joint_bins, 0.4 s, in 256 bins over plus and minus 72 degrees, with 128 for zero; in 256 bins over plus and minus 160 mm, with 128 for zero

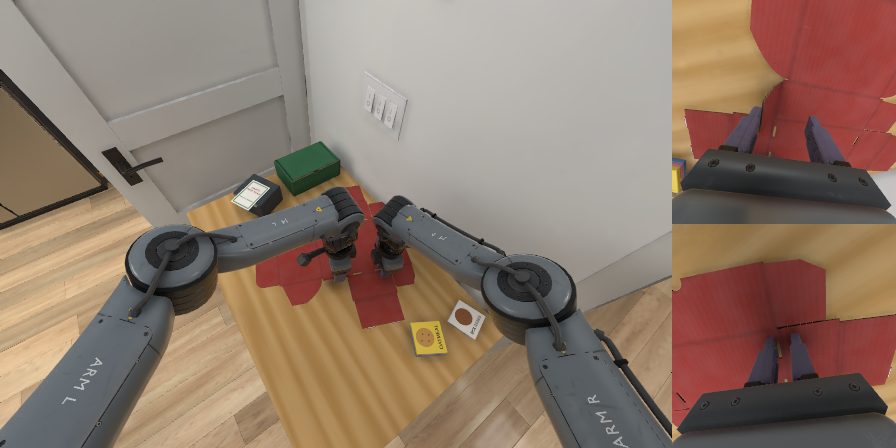R joints 81 3 -121 44 -61 15 31, 606 -117 15, 0 0 -100, -96 -27 0, 21. L joints 84 1 -108 57 -70 0 74, 578 24 72, 9 2 -100, 96 28 9, 63. Torso joints 510. Base. Head 4 55. Camera 232 4 773, 58 4 -82, 6 -100 0

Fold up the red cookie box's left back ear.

128 129 128 130 128 127 129 59 125 121 123 107 134 130 117 168 128 128 128 128 128 128
